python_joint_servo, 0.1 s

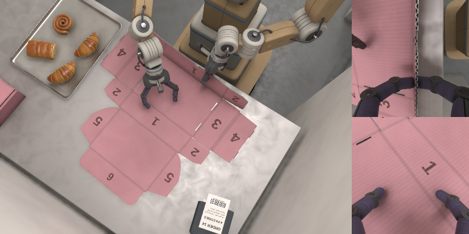R joints 38 -4 -35 44 -29 -40 107, 514 -15 28, 37 38 -85, 72 -70 1, 84, tips 0 -50 146, 0 50 147. L joints 12 4 -38 97 -27 -86 61, 362 83 51, 31 -6 -95, -95 8 -31, 0, tips 0 15 129, 0 0 129. Torso joints 667. Base. Camera 780 220 1360, -18 -12 -98, -53 85 -1
right.servo_j([0.657, -0.078, -0.613, 0.772, -0.514, -0.703, 1.870])
right.gripper.move(0.084)
right.move_thumb(0.000, -0.050, 0.146)
right.move_index(0.000, 0.050, 0.147)
left.servo_j([0.204, 0.072, -0.667, 1.685, -0.468, -1.508, 1.057])
left.gripper.move(0.000)
left.move_thumb(0.000, 0.015, 0.129)
left.move_index(0.000, 0.000, 0.129)
torso.move(0.667)
base.move(0.000, 0.000, 0.000)

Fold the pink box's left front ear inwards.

right.servo_j([0.658, -0.075, -0.615, 0.749, -0.537, -0.675, 1.841])
right.move_index(0.000, 0.051, 0.147)
left.servo_j([0.199, 0.077, -0.720, 1.699, -0.429, -1.527, 1.115])
left.move_thumb(0.000, 0.007, 0.125)
left.move_index(0.000, 0.012, 0.121)
